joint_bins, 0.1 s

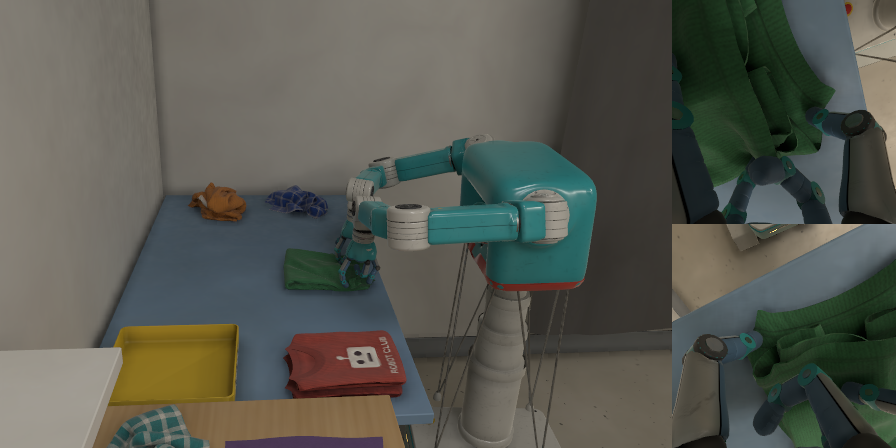R joints 68 32 -61 99 70 -96 49, 450 -85 17, 5 2 -100, 90 43 5, 56, tips 0 -35 123, -17 0 79, 0 35 123, -98 0 106. L joints 89 31 -85 96 -96 78 -72, 443 54 17, 6 3 -100, -90 -42 -6, 56, tips 0 35 123, 99 0 106, 0 -35 123, 17 0 79. Torso joints 352. Base. Camera 574 1497 786, -4 -92 -38, -100 3 4

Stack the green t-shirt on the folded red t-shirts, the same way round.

128 128 128 128 128 128 128 113 128 128 128 128 128 128 128 128 128 128 128 128 128 128 128 128 128 128 128 114 128 128 128 128 128 128 128 128 128 128 128 128 128 128 128 128
